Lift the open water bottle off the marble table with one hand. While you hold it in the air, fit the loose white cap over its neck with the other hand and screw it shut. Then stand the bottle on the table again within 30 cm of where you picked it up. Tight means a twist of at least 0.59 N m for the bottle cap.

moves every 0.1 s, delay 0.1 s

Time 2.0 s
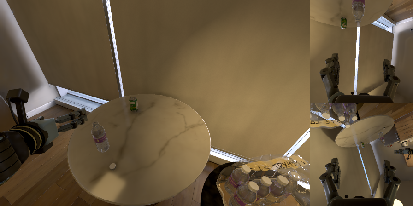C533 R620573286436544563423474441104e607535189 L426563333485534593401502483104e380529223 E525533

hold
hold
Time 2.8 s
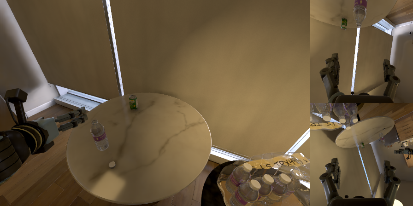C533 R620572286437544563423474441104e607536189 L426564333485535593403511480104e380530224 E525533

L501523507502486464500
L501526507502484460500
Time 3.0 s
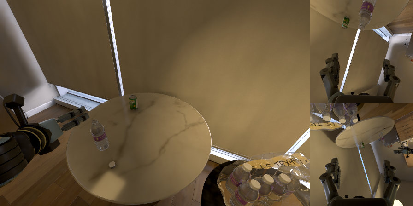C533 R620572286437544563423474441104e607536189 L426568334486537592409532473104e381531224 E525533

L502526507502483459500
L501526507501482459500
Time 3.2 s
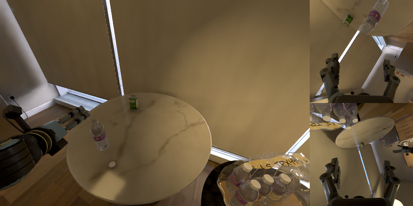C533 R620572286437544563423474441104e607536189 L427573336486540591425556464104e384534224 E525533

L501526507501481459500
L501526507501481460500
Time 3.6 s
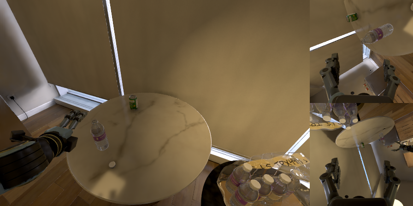C533 R620572286437544563423474441104e607536189 L427584339487546588478585452104e388538226 E525533

L501525507501479461500
L501525507501478461500
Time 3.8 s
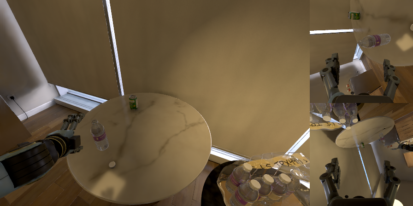C533 R620572286437544563423474441104e607536189 L427589341488549587508587452104e390540227 E525533

L501526507501478461500
L501526507500477462500
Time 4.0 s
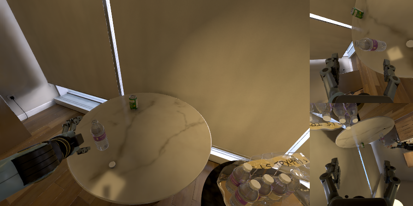C533 R620572286437544563423474441104e607536189 L428594342489551585539581456104e393542228 E525533

L501525508500477462500
L501526507500476463500
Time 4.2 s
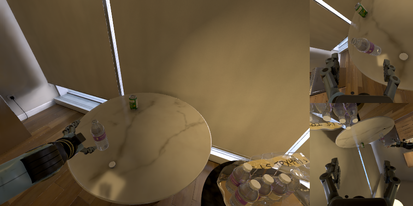C533 R620572286437544563423474441104e607536189 L428600344489554583565567465104e395544230 E525533

L501526507500475463500
L502525507500475464500
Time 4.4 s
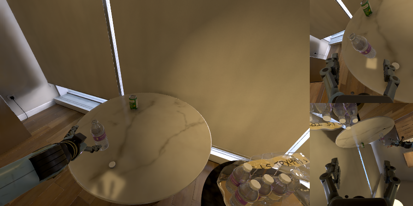C533 R620572286437544563423474441104e607536189 L428605345490557582585548477104e397546232 E525533

L502523507500476466500
L501520505500480473500
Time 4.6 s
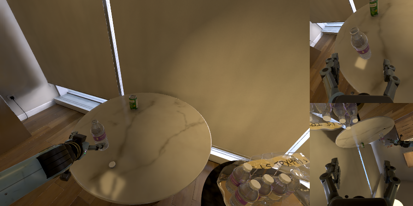C533 R620572286437544563423474441104e607536189 L428610347491559580597524493104e400547234 E525533

L500514503499485480500
L500508501499492489500
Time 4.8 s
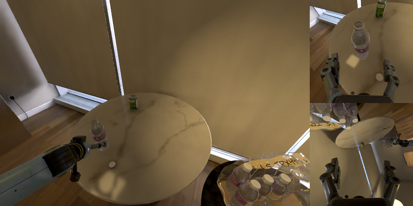C533 R620572286437544563423474441104e607536189 L429614348491561579600507506104e402549236 E525533

L500502501
hold
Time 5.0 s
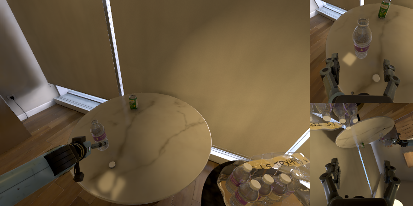C533 R620572286437544563423474441104e607536189 L429615348491562578599500511104e403549237 E525533

L500499500500500500500
hold
hold
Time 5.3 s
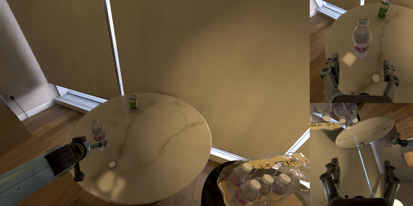C533 R620572286437544563423474441104e607536189 L429615348491562578599500511104e403549237 E525533

L499503510
L498507521
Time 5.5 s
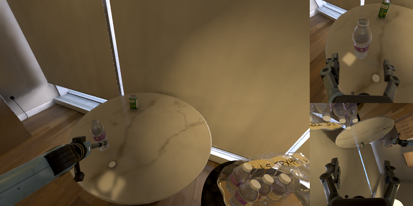C533 R620572286436544563423474441104e607536189 L429615349491562578599500511104e403549237 E525533

L497510533
L496512537500500500484
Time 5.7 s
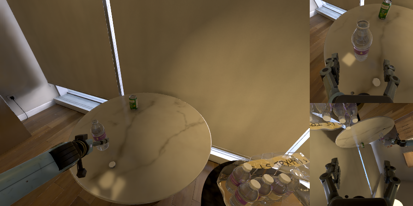C533 R620572286437544563423475441104e607536189 L428617354491562578599500511104e404550240 E525533

L496511537
L497508532
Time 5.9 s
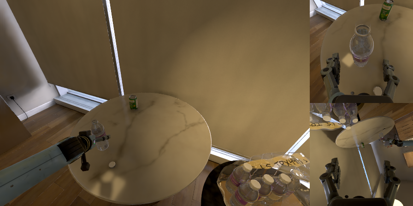C533 R620572286437544563423474441104e607536189 L428620362492562578599500511097e407551247 E525533

R500499499 L497505526
L498503521
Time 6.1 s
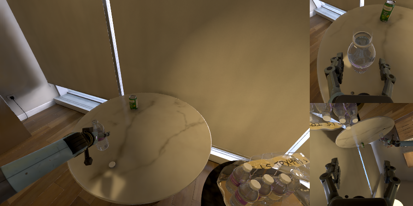C533 R620572286437544563423474441104e607536189 L427621368492562578599500511088e409552253 E525533

L499502512
hold
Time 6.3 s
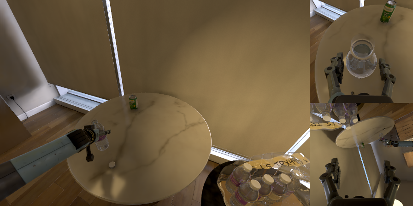C533 R621572286437544563423474441104e607536188 L427622372492562578599500511088e411552257 E525533

L499500499
L500499500500500500467
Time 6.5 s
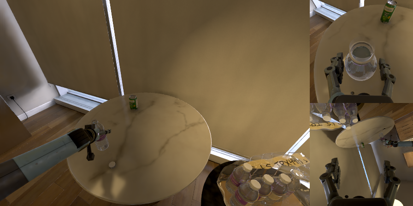C533 R621572286437544563423474441104e607536188 L427622372491562578599500511088e412552259 E525533

hold
L500500500
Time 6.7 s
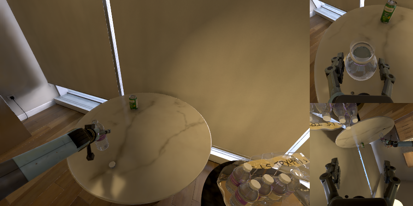C533 R621572286437544563423474441104e607536189 L427622373491562578599500511081e411552259 E525533

hold
hold
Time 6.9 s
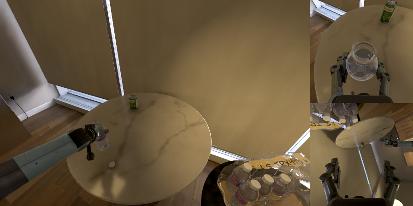C533 R621572286437544563423474441104e607536188 L427622373492562578599500511062e411552259 E525533

hold
hold
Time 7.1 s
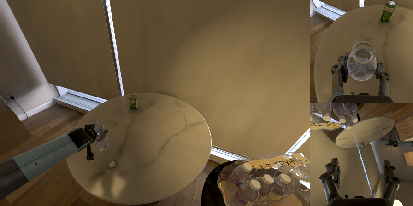C533 R621572286437544563423474441104e607536189 L426622373492562578599500511057e412552259 E525533

hold
hold
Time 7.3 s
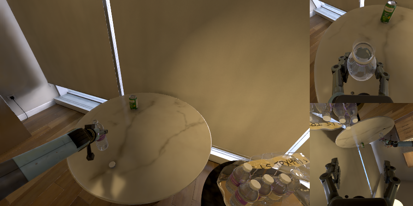C533 R621572286437544563423474441104e607536189 L426622373491562578599500511057e411552259 E525533

hold
R494500505496503505500 L500489500
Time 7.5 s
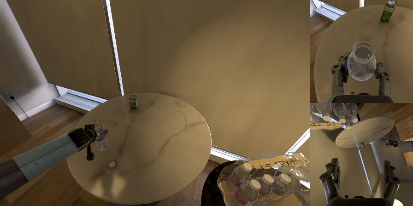C533 R621572286437544563423474441104e607536189 L426622373492562578599500511057e411552259 E525533

R488500512492507511500 L501477500
R481501519487512517500 L504463501501501500500
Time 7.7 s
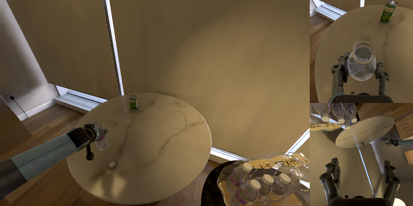C533 R619572287436544563423469444104e607536189 L426620372491562578599500511057e411552258 E525533

R478501522484514520500 L509456501501503500500
R475501525482515523500 L523456501500507500500
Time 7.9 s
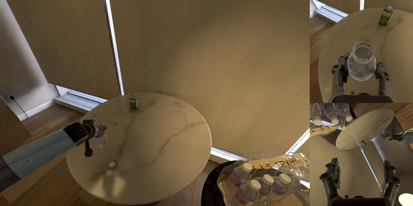C533 R615572291437542565423455455104e605538191 L427613372492562578599500511057e408551257 E525533

R475500526481515524500 L536461501500511500500
R474501527481516525500 L548470501501515500500
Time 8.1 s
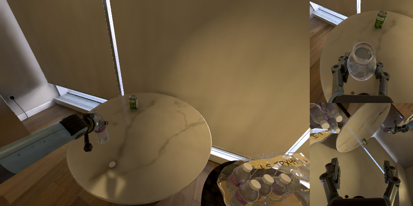C533 R610572297436540566428437469104e602541193 L432604372496563578600500505057e405550256 E525533

R474501527481516526500 L553474500501517500500
R474501526481515526500 L556476500501517500500
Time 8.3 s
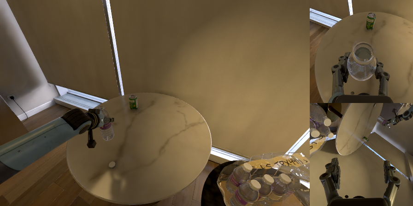C533 R605573302437538568438423486104e598543197 L442599372504563578600500495057e406550256 E525533

R474501526481514526500 L556477500501517499500
R474501527481514526500 L557477500501517499500
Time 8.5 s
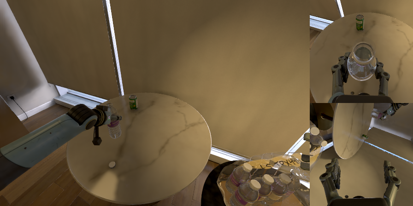C533 R600573308437536569453412503104e594545200 L453595372512562577599501484057e410552256 E525533

R474501527481514527500 L556477499500518499500
R474501526481513527500 L557476499500518499500
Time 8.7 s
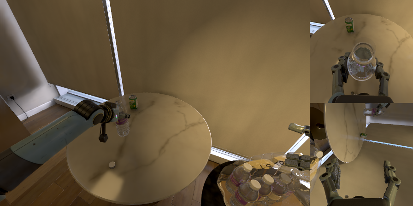C533 R594573313438533571471406519104e590547204 L464591372521562575596500473057e415554256 E525533

R474501526481513527500 L556477499501518500500
R474501527481512527500 L556477499501517500500
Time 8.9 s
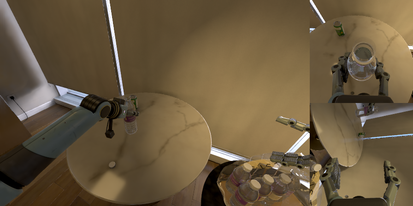C533 R589573319438531572491406533104e585549208 L475588371530563572592500461057e421555258 E525533

R475501527481512528500 L556477498501517499500
R474501526481512528500 L556477498500517499500
